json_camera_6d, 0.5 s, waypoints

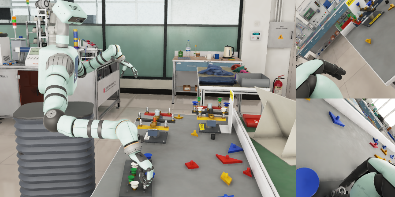R -10 304 1119, -1 97 23, 67 18 -72, 3, tips 13 27 104, 13 49 106, 5 37 61. L -132 -147 2118, -1 97 23, -100 -2 4, 81, tips 13 10 103, 18 -89 104, 3 -90 105. Base. Camera 1382, 1 -97 -23
{"right": {"position": [-0.010, 0.304, 1.119], "rotation": [0.742, -0.146, 0.654, 0.670, 0.176, -0.721], "gripper": 0.003, "thumb": [0.013, 0.027, 0.104], "index": [0.013, 0.049, 0.106], "middle": [0.005, 0.037, 0.061]}, "left": {"position": [-0.132, -0.147, 2.118], "rotation": [-0.041, 0.229, -0.972, -0.999, -0.017, 0.039], "gripper": 0.081, "thumb": [0.013, 0.010, 0.103], "index": [0.018, -0.089, 0.104], "middle": [0.003, -0.090, 0.105]}, "base": [0.000, 0.000, 0.000]}

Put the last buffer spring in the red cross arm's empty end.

{"right": {"position": [0.013, 0.242, 1.148], "rotation": [0.711, -0.154, 0.686, 0.703, 0.168, -0.691], "gripper": 0.000, "thumb": [0.014, 0.038, 0.101], "index": [0.015, 0.038, 0.102], "middle": [0.005, 0.037, 0.056]}, "left": {"position": [-0.132, -0.148, 2.118], "rotation": [-0.041, 0.229, -0.973, -0.999, -0.017, 0.039], "gripper": 0.081, "thumb": [0.013, 0.010, 0.103], "index": [0.018, -0.089, 0.104], "middle": [0.003, -0.090, 0.105]}, "base": [0.000, 0.000, 0.000]}
